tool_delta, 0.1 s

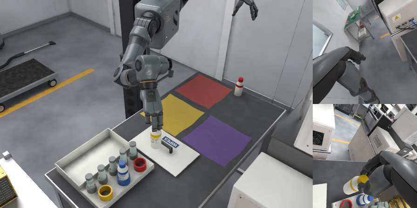R -2 741 799, 1 100 -2, 14 -2 -99, 18, tips 17 28 123, 25 63 125, 6 63 125, -13 42 57. L 514 680 1672, -1 100 0, -91 -1 41, 96, tips 17 13 122, 29 -106 123, 6 -107 125, -18 -107 121. Base. Camera 1039, 0 63 78, 100 0 0

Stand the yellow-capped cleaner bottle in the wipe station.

R455520500500500506486t502514497i499492498m500493498r500499501 L500500500
